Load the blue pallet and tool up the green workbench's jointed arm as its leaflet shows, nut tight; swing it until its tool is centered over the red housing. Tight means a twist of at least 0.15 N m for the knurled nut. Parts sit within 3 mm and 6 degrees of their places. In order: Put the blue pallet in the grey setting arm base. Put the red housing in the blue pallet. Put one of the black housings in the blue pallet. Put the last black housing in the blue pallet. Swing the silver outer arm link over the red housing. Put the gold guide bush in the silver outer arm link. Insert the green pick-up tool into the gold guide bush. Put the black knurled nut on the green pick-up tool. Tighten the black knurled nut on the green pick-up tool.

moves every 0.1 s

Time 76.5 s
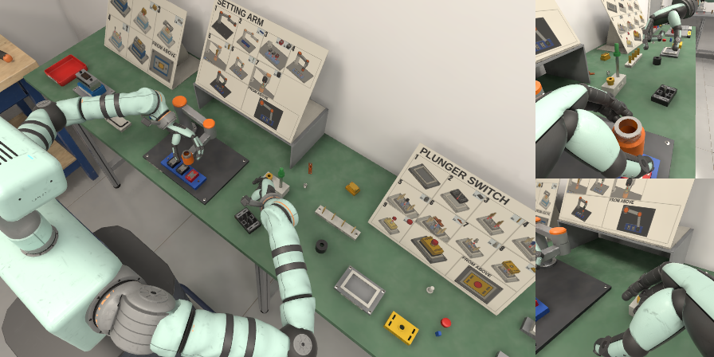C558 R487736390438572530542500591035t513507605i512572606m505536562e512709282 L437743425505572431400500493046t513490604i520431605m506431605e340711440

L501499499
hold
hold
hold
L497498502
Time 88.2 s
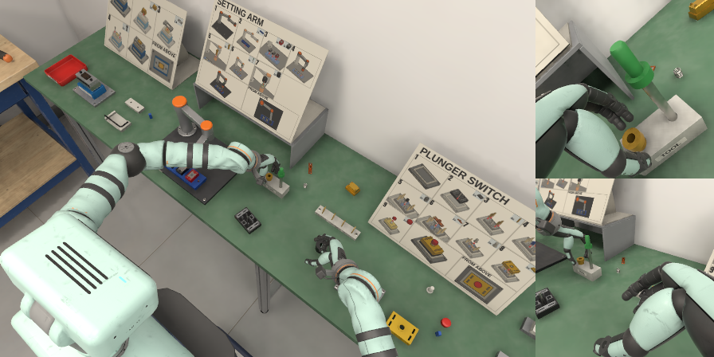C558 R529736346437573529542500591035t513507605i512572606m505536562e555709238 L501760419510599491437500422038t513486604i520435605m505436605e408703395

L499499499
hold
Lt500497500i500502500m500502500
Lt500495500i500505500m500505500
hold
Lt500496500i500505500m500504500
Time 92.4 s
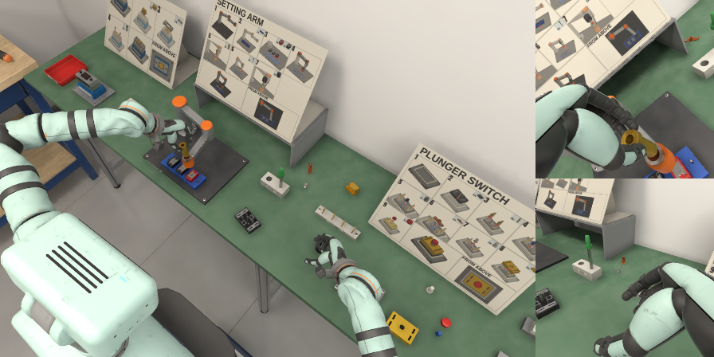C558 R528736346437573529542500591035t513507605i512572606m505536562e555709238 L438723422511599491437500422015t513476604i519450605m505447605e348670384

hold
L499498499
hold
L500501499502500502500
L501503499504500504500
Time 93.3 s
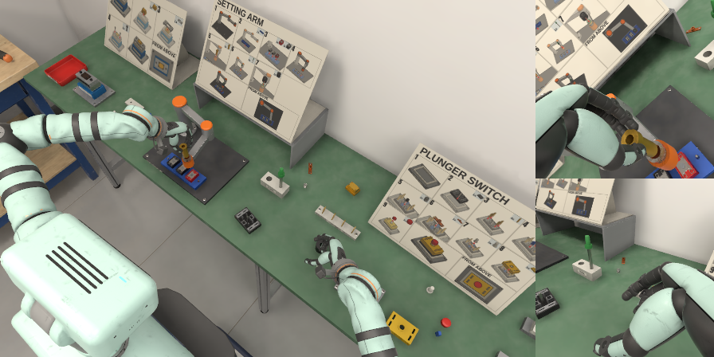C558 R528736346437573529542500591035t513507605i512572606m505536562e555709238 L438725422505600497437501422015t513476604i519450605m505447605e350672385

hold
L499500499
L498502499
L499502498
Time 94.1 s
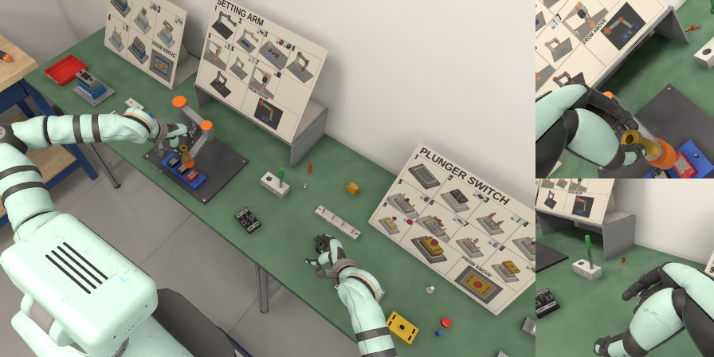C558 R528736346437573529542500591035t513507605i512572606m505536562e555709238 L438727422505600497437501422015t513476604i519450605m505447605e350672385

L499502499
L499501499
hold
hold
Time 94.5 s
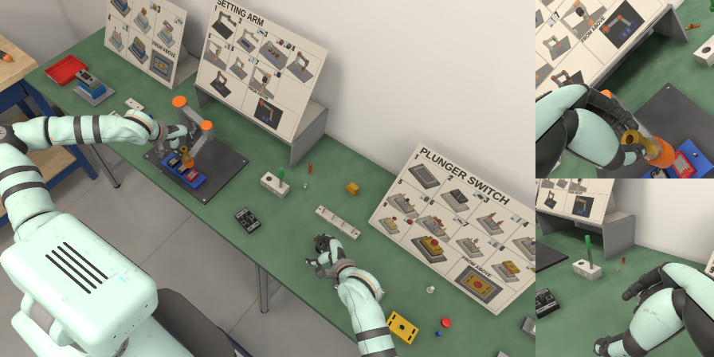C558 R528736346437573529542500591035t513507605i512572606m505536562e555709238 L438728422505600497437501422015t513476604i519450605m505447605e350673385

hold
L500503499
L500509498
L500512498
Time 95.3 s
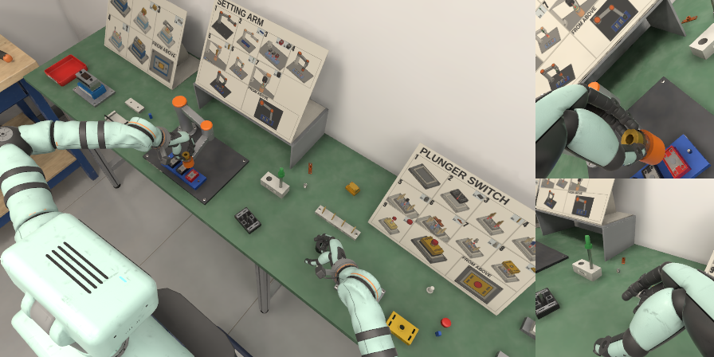C558 R528736346437573529542500591035t513507605i512572606m505536562e555709238 L438735422505600497437501423015t513476604i519450605m505447605e350675386

hold
hold
Rt500498500i501503500m500500504
Rt500493500i503508500m499504519
Rt500487500i505511500m499524537
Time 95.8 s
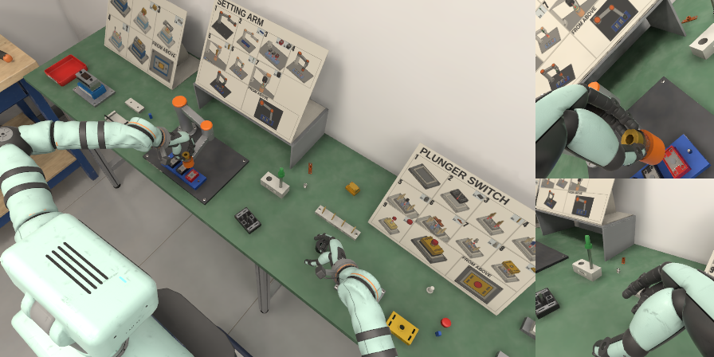C558 R528736346437573529542500591041t513503605i514577606m505537573e555709238 L438735422505600497437501422015t513476604i519450605m505447605e350676386

Rt500485499i505514499m500544538
Ri505510498m501545524
Ri503506499m501534508 Lt499487497i500505499
Rm501517500
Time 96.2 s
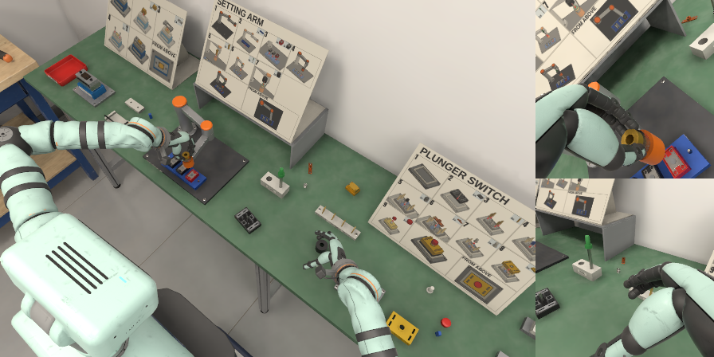C558 R528736346437573529542500591080t513490603i519589604m505585606e555709238 L438735422505600497437501422015t513476604i520450605m505447605e350676386

hold
hold
hold
L500499499
hold
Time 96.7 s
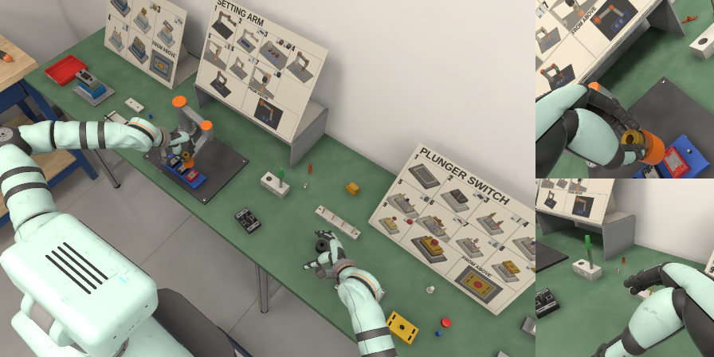C558 R528736346437573529542500591080t513490603i520589604m506589605e555709238 L438735422505600497437501422014t512476605i520450605m505447605e350676386

hold
R502500503498500496500t500508501i500493501m500495500 L499499499500501500500t500492498i499502499m500505498
R505502507496500491500t500514501i500487501m500489500 Lt500499500i500501500m500501500
R507504511494500485500t500515501i500486501m500488500 Lt500501500i500499500m500499500
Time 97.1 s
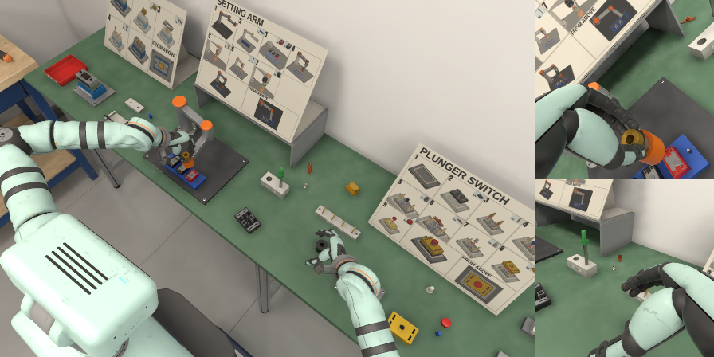C558 R530737348444579525541500591069t513499605i519580605m506582605e555708241 L438735422505600497436501423016t512477605i520450605m505447605e350676386

R509506515492500481500t500512500i501488500m500488500 Lt500502500i500499500
R511508517490500479500t500501500i500499500m500499500 Lt500502500i500498500m500498500
R511509518490500477500t500506500i500497500m500496500 L500497499t500502500i500497500m500498500
R509511515490500477500t500503500i500497500m500496500 L499488499t500506500i500489500m500493500
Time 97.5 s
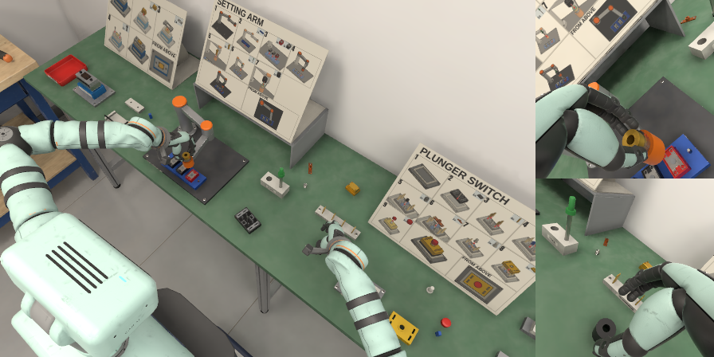C558 R536742355473595512541500591055t513507605i520573606m506576605e556705254 L438735422505600497436501423021t512479605i521447606m505444606e350676386

R506513510490500478500t500503500 L499478499t500508500i500487500m500490500
R502514505492500480500t500499500i500501500m500499500 L499471498m500492500
R499514501494500484500t500505500i500498500m500498500 L501466498500501500500
R498512499497500491500t500501500i500499500m500498500 L512464496500503501500t501501500
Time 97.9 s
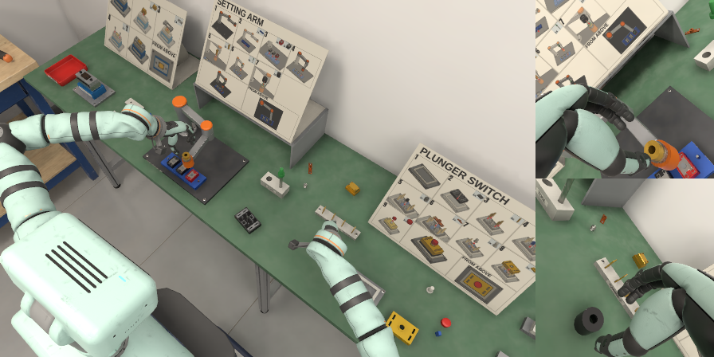C558 R538749357498600501541500591049t513510605i520571606m506572605e555705264 L438722422505600497435501424038t512486605i521435606m505435606e349671385

R499510498t500504500i500497500 L525466494500505500500
R500506499t500498500i500499500 L539480492500506500500e531504519
R500502499500500500500m500499500 L550493489500505500500e541508523
Ri500501500 L554499488500504500500
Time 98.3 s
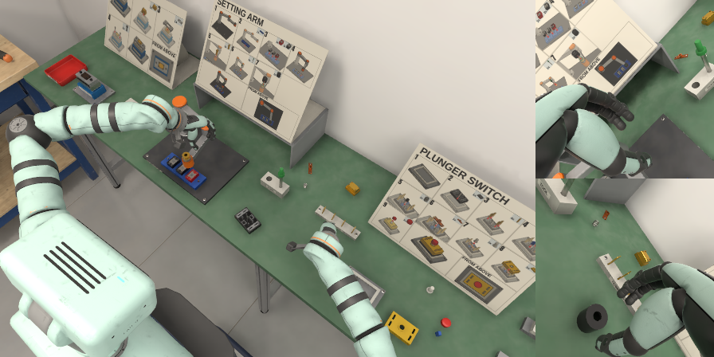C558 R538752357500600501541500591047t513510605i520569606m505570605e554707265 L457715419504600496429500429039t513486605i521435606m505435606e362673392

L553501488500504500500
L553500488500505499500
L553499488500505499500
L552500488501504499500
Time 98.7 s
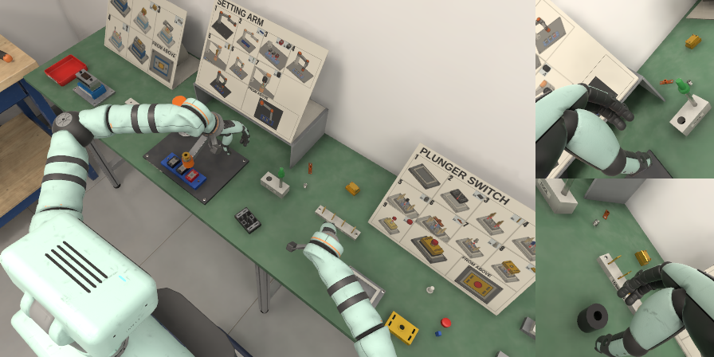C558 R538752357500600501541500591048t513509605i520570606m505570605e554707265 L480716414504600495425499434038t513486605i521435606m505435606e383677398

L553500488501504499500
L553500488500505499500
L549502489500505499500
L535511492501504499500
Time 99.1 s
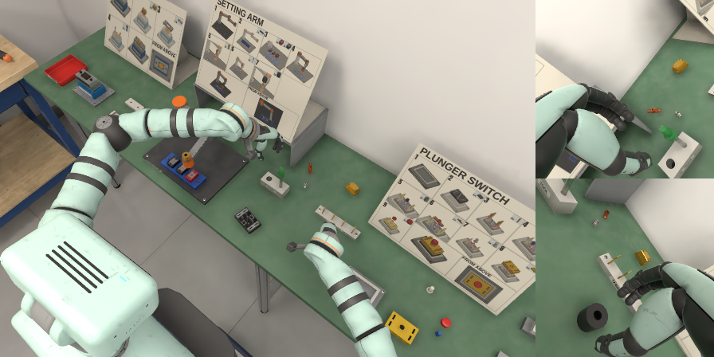C558 R538752357500600501541500591048t513509605i520570606m505570605e554707265 L502717409503600494420499440038t513486605i521435606m505435606e406680398

L521518495501503499500
L508519498
L500515500
L498508500
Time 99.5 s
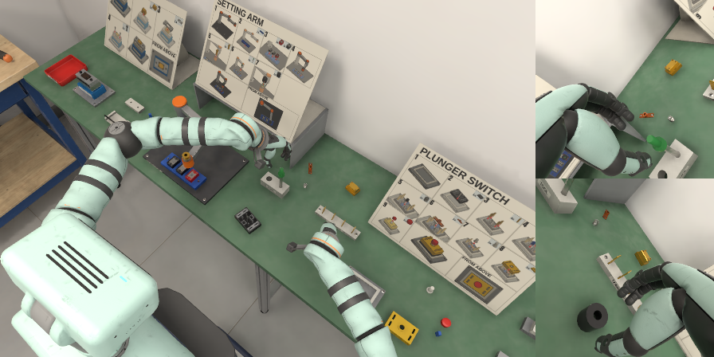C558 R538752357500600501541500591048t513509605i520570606m505570605e554707265 L506725409504600495419500441038t513486605i521435606m505435606e411684397

L499502499
hold
hold
hold
hold
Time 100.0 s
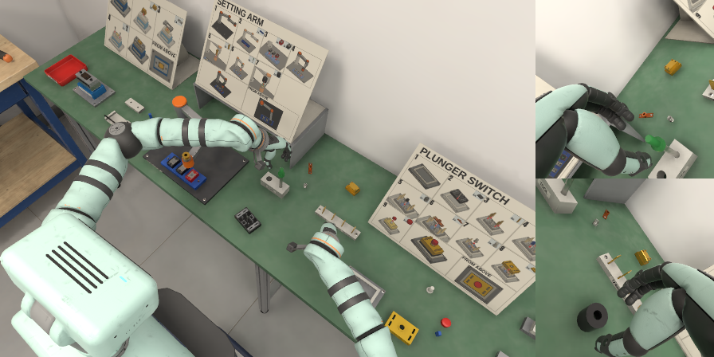C558 R538752357500600501541500591048t513509605i520570606m505570605e554707265 L506725409504600495419500441038t513486605i521435606m505435606e411685397

L498498500
hold
hold
hold
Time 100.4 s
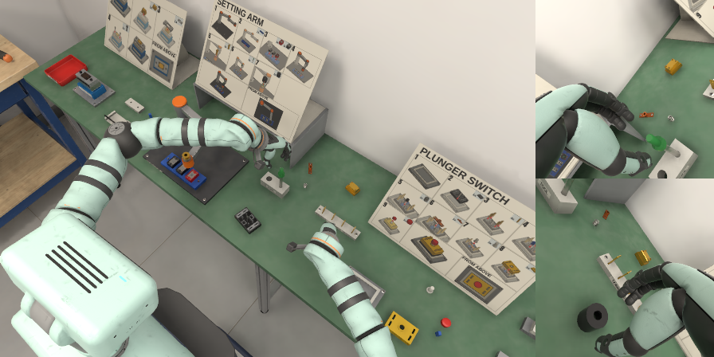C558 R538752357500600501541500591048t513509605i520570606m505570605e554707265 L506725409504600495419500441038t513486605i521435606m505435606e410685397

R502508504 L503509502500501500500i499501500m500501500
R503517508499501499500 L506518505
R503520508 L507521506
R503519506 L506519504
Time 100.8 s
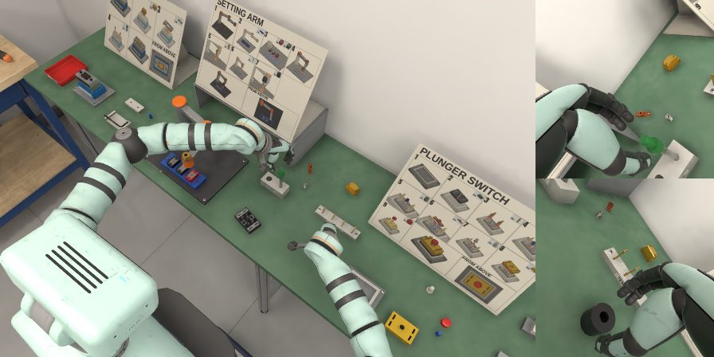C558 R539758360500600499542501591048t513509605i520570606m505570605e552710268 L508732411504600494418500442038t513486605i520435606m505436606e413689396

R501516503 L503517501
R500514501 L501515498500500499500
R499512499 L499514498
R499510499 L499514498
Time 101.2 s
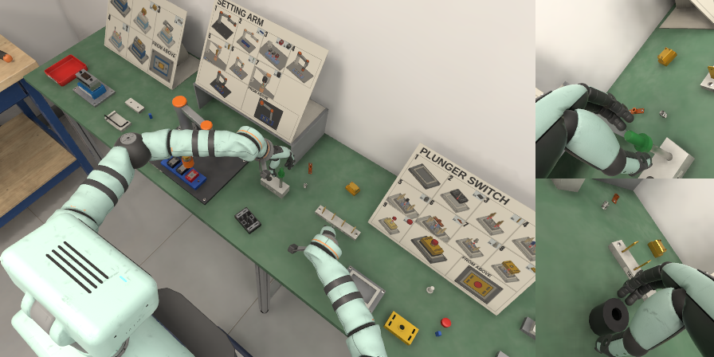C558 R540766361500600500542500591048t513509605i520570606m505570605e550714268 L510741411504600494418500442038t513486605i520435606m505436606e414693395

R499506499 L499513499500500500500
L499511499
L500506499
hold
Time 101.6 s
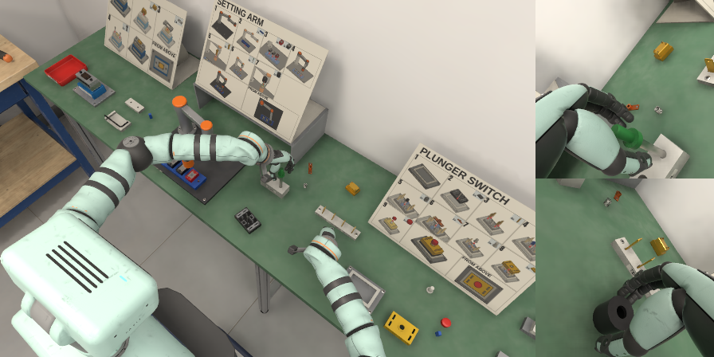C558 R540767361500600500542500591048t513509605i520570606m505570605e550715268 L510745411504600494418500442038t513486605i520435606m505436606e414696395

hold
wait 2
Rt500502500i500498500m500497500 Lt500497500i500503500m500504500
Rt500504500i500495500m500495500 L499498499t500494500i500505500m500506500
Rm500495500 Li500506500
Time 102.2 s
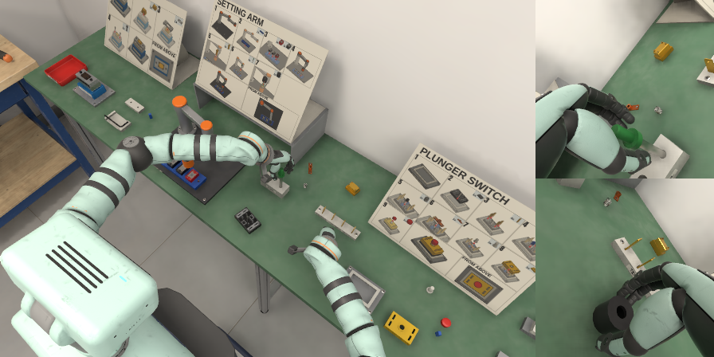C558 R540767361500600500542500591043t513511605i520567606m505567605e550715268 L510745411504600494418500442031t513483605i520439606m505440606e414696395

Rt500504500i500495500m500495500 Lt500495500i500506500m500506500
Rt500504500i500495500m500495500 Lt500495500i500506500m500506500
Rt500504500i500494500m500495500 Lt500495500i500506500m500506500
Rt500504500i500494500m500495500 Lt500495500i500506500m500506500
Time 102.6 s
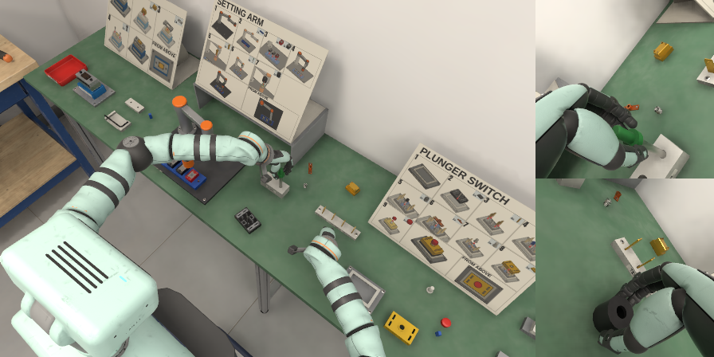C558 R540767361500600500542500591033t513515605i520561606m505561605e550715268 L510745411504600494418500442018t513478605i520446606m505447606e414696395

Rt500505500i500494500m500495500 Lt500495500i500506500m500506500
Rt500501500i500499500m500495500 Lt500499499i500506499m500501499
Rm500495500
Rt500503499i500497499m500499499 Lt500492498i500502499m500504498
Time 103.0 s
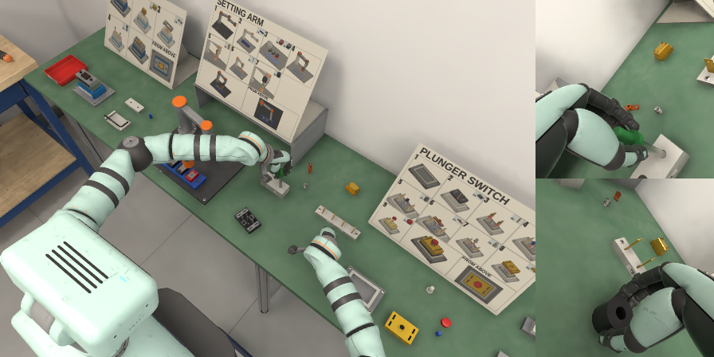C558 R540767361500600500542500591030t513515605i520560606m505556606e550715268 L510745411504600494418500442016t513478605i520450605m505448605e414696395

Rt501509499i499494499m500498499 Lt501486497i499503499m500507498
Rt501515497i499492498m500496498
Rt501517496i499491498m500494498 Li499505499
R499497499 L499497499i499505498
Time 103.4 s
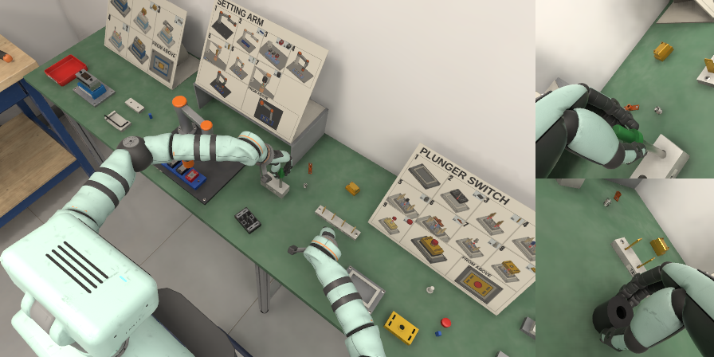C558 R540767361500600500542500591027t512518604i520559606m506557605e550715268 L510745411504600494418500442014t513476605i520449606m505448606e414696395

R499489499t502515497 L499489499t500489497
R499480500500499500500 L499479499
R499474499500495500500 L499475499
R499470499500490500500 L498473499
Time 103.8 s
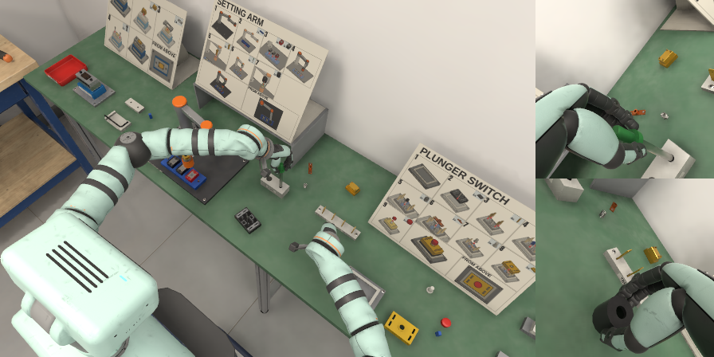C558 R539759361500600500537500593027t512518604i520558606m506557605e552711268 L510737411504600494418500442014t513476605i520450605m505449606e414693395

R495464501500482500500 L498466499
R489459503500476500500 L494460500
R479460506500473500500 L479462502e483477505
R469464510500472500500 L462468505
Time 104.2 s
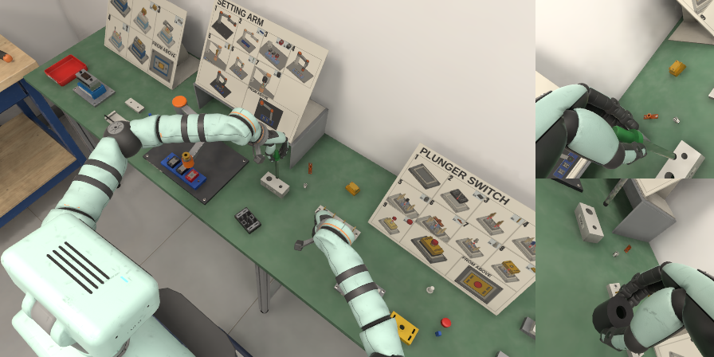C558 R533743363501600500502500600027t512518605i520558606m506557605e554702268 L504721412504600495419500442014t513476605i520450605m505449606e410684397

R463465512500472500500 L451474507t501487496i499506498m500508496
R462466512500472500500 L447479508t501485496
R464467512500473500500 L446480508t501485495i499507498m499509496
R466469511500474501500 L447481507499500501500
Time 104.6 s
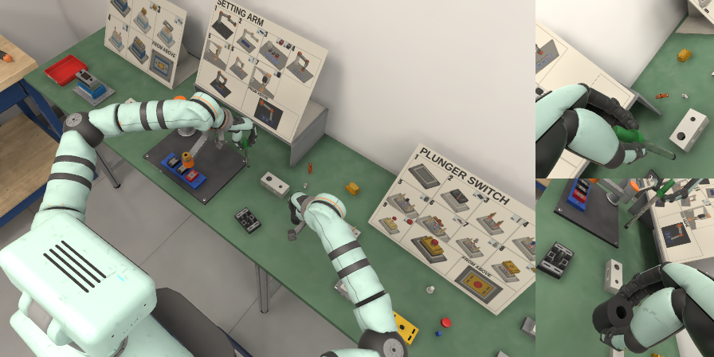C558 R518729369501600501461500592027t512518605i520558606m506557605e552695278 L481712416505600495419501442013t513475605i520450605m505449606e389678399

R471473509500478501500 L448481506
R477478506500483500500 L448481506
R484484504500488500500 L447480507
R490489502500492501500 L448480507
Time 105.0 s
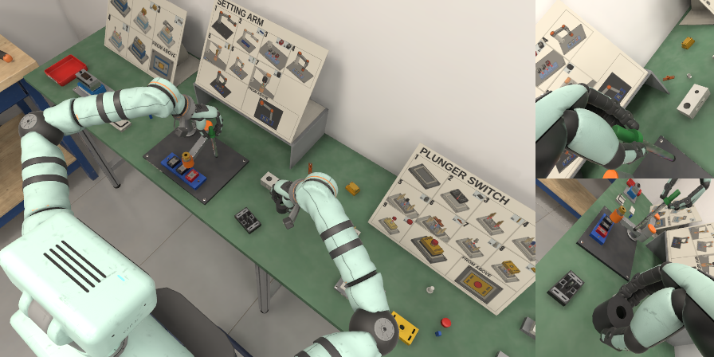C558 R509721372501600500441500581027t512518605i520558606m506557605e548691287 L461705419505600494419501442013t514475604i520450605m505449606e368672394

R495494500500496501500 L449481506
L451483506
R500499498 L461493504
L473503503
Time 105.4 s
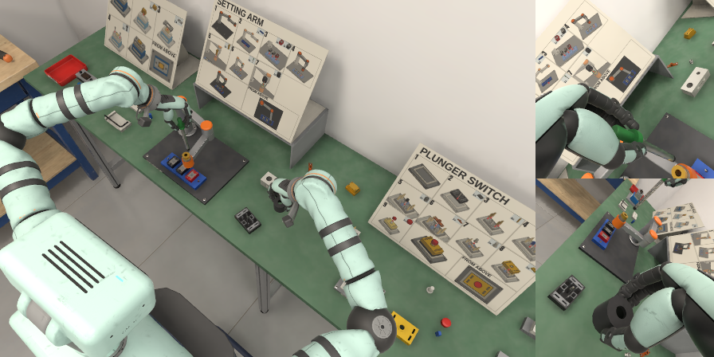C558 R508720372500600500439500579027t512518605i520558606m506557605e548691288 L440700422505600494419500442013t514475604i520450605m505449606e352667385

L487510502t500487497i499506498m500507497
L496513500t500490497i499505498
L500508499
L500501498t500489497m500506498
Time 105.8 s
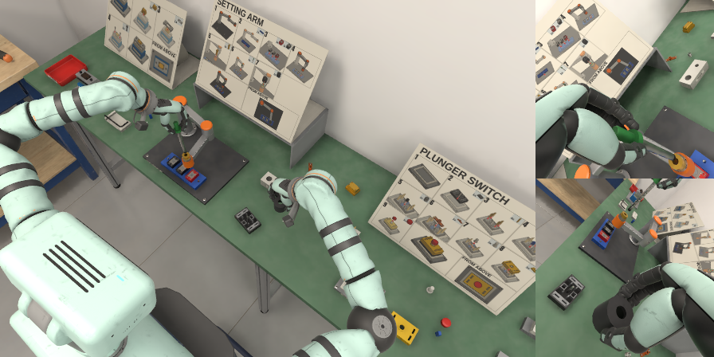C558 R508720373500600500439500579027t512518605i520558606m506557605e548691288 L438704423504600494419500442013t513476605i520450605m505449606e349667383

Rt503515497m499494498 Li499504499
hold
hold
hold
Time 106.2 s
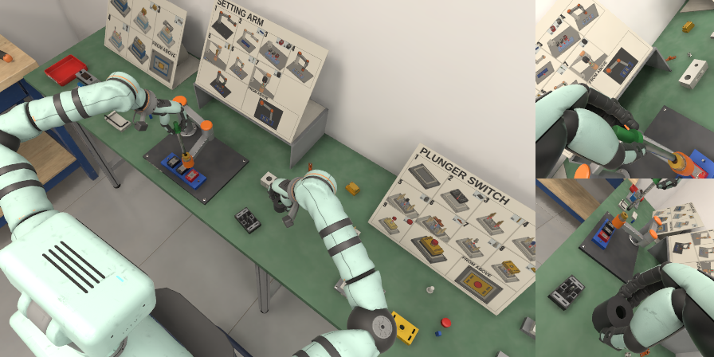C558 R508720372500600500439500579027t513517605i520559606m505556605e548691288 L437704422504600494419500442014t513476605i520450605m505449606e349667383

R501498498 L501499498
R502498498 L502499498
hold
hold
hold
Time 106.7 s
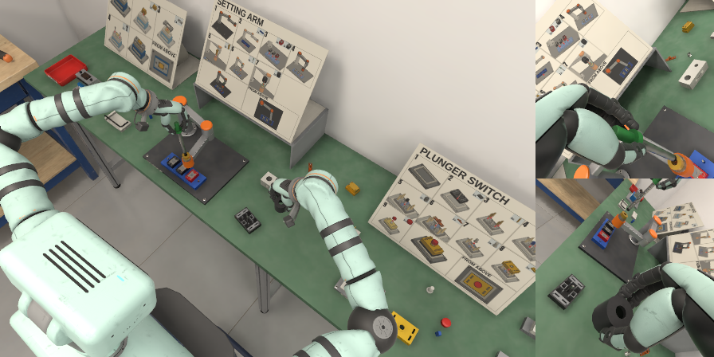C558 R508720372500600500439500579027t513517605i520559606m505556605e548691288 L438705422504600494419500442014t513476605i520450605m505449606e349667383

L500500500
L499504501
L499505502
L499504501
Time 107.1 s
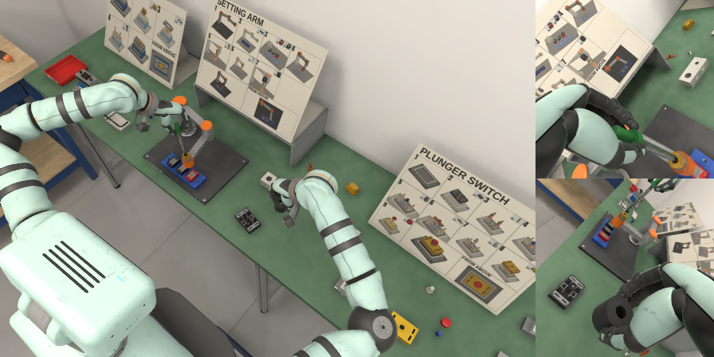C558 R508720372500600500439500579027t513517605i520559606m505556605e548691288 L438707423504600494419500442014t513476605i520450605m505449606e349668384

L499501500
hold
L500498498
hold
hold
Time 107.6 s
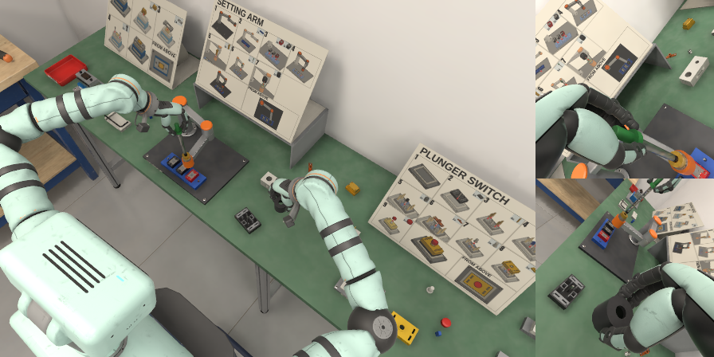C558 R508720372500600500439500579027t513517605i520559606m505556605e548691288 L437707424504600494419500442014t513476605i520450605m505449606e349668383

L501498496502500500500
L502498494504500501500
L501498495
Rt501515497 L500498497501500500500
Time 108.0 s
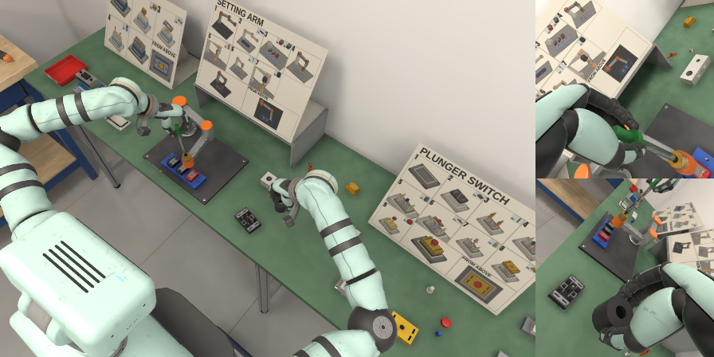C558 R508720372500600500439500579027t513517605i520559606m505556605e548691288 L438707423503600497419501442014t513476605i520450605m505449606e349667383

hold
hold
L500500499
L500502499
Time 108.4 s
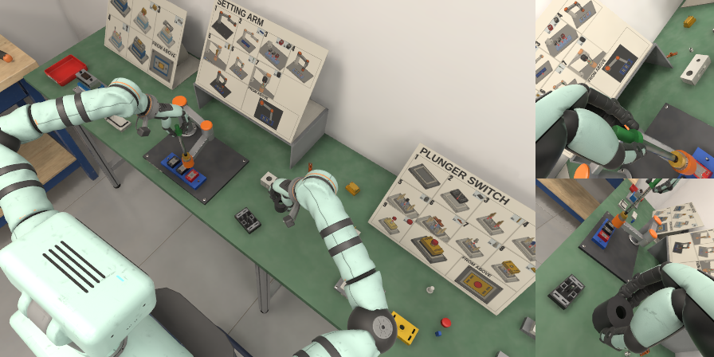C558 R508720372500600500439500579027t513517605i520558606m505556605e548691288 L438708423503600497419501442014t513476605i520450605m505449606e348668383

L500502499
L500501499
L500502498
L500502498
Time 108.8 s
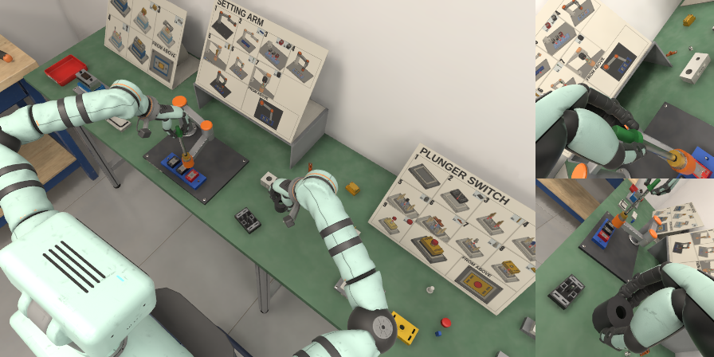C558 R508720372500600500439500579027t513517605i520558606m505556605e548691288 L438710423503600497419501442014t513476605i520450605m505449606e348668383

L500501498
hold
hold
hold
L500503498
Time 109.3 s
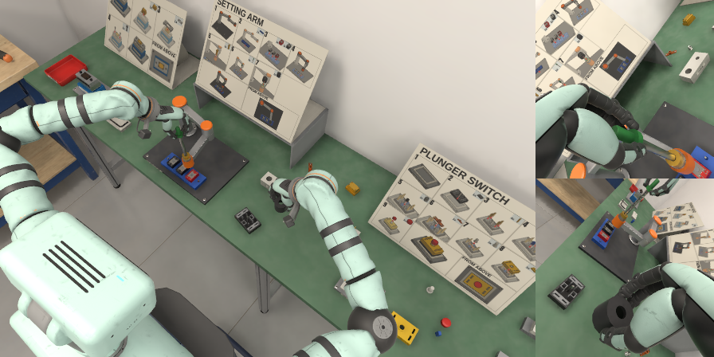C558 R508720372500600500439500579027t513517605i520558606m505556605e548691288 L438710423503600497419501442014t513476605i520450605m505449606e348668383

L500509498
L500512499
L500515499
L500519498
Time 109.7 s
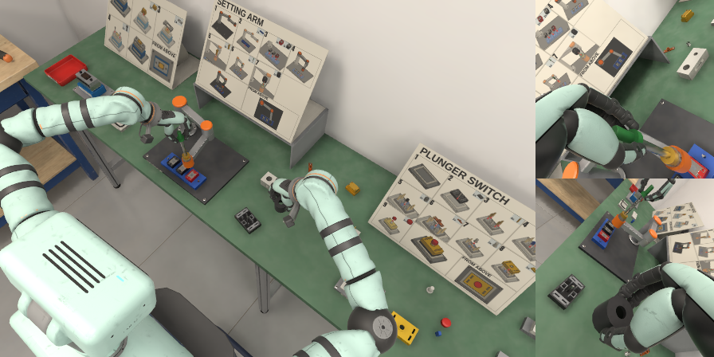C558 R508720372500600500439500579027t513517605i520558606m505556605e548691288 L438716423503600497419501442014t513476605i520450605m505449606e348670384

L500522498
L500523498
L500524498
L500521498
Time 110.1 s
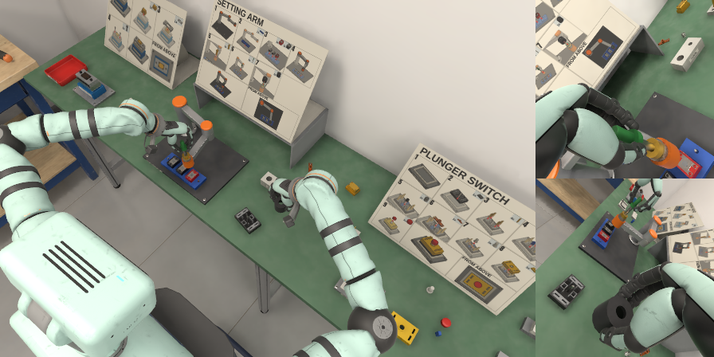C558 R508720372500600500439500579027t513517605i520558606m505556605e548691288 L438727423503600497419501442014t513476605i520450605m505449606e349673384

L500517499
L500511499
L500506498
L500502498
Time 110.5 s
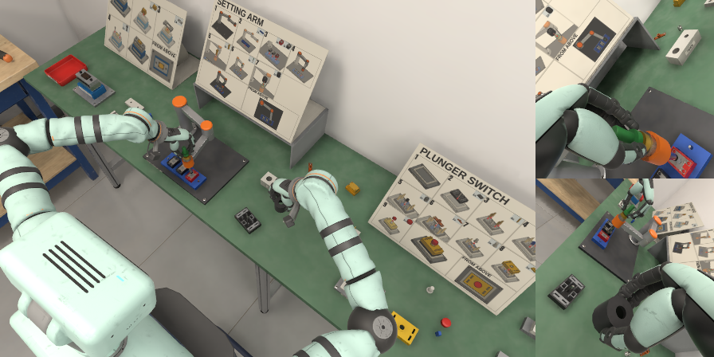C558 R508720372500600500439500579027t513517605i520558606m505556605e548691288 L438733423503600497419501442014t513476605i520450605m505449606e349676385

hold
hold
R497497495500495499500 Lt499492498m500505498
R494495491500490499500 Lt500497499i500501499m500502499
